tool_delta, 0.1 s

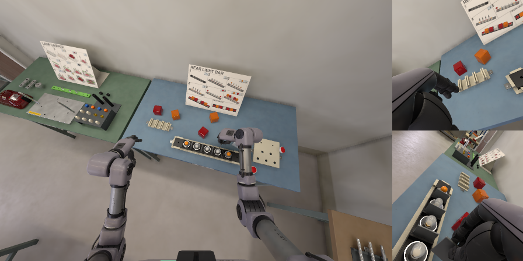R 163 769 264, -2 100 -1, -89 -1 45, 0, tips 15 42 124, 21 54 125, 5 52 125, -12 43 55, -28 40 51. L -309 661 181, 0 100 0, 0 0 -100, 96, tips 15 12 123, 26 -105 124, 5 -106 125, -16 -106 122, -40 -102 103. Base. Head 0 66. Camera 892, 0 91 41, 100 0 0

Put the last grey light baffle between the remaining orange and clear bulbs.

R535480501497505486500t504528486i499485493m500484491r500500500l500499501 Lt500500500i500500500m500500500
